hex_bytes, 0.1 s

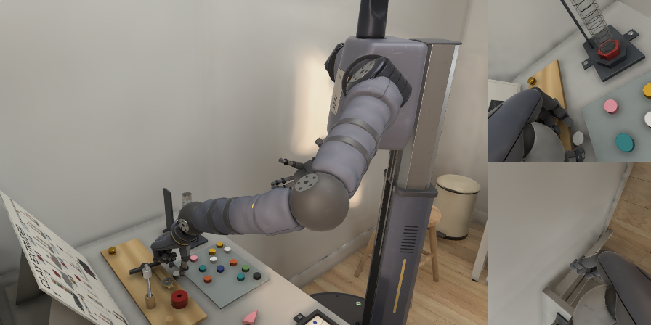R 125 543 1222, -97 -11 -22, -17 95 26, 96, tips 15 -12 123, 21 106 124, 4 106 125, -13 107 122, -28 104 102. L -174 608 772, 0 100 0, 74 0 -68, 18, tips 15 -24 124, 15 -70 125, 6 -43 74, -10 -40 66, -22 -39 60. Base. Camera 638, 0 38 93, 100 0 0

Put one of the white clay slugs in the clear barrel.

8008008008008008000008008008008008008008008008008008008008008008008007F580A8037FD858CFD800800800800800800800800800800800800800800800800800800
